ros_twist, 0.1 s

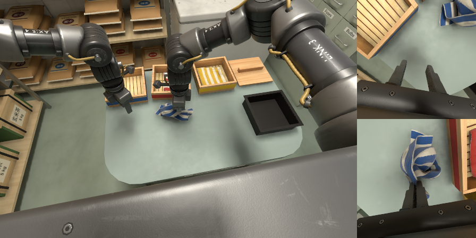R 499 -86 82, 0 0 -100, 98 -21 0, 4. L 523 134 122, 0 0 -100, -82 -57 0, 44. Camera 115 -12 683, 48 -9 -87, -18 -98 0

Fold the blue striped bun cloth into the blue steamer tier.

right_twist: {linear: {x: -0.002, y: -0.044, z: -0.040}, angular: {x: 0.00, y: 0.00, z: 0.00}}
right_gripper: {position: 0.002}
left_twist: {linear: {x: -0.003, y: -0.047, z: 0.007}, angular: {x: 0.00, y: 0.00, z: 0.00}}
left_gripper: {position: 0.044}
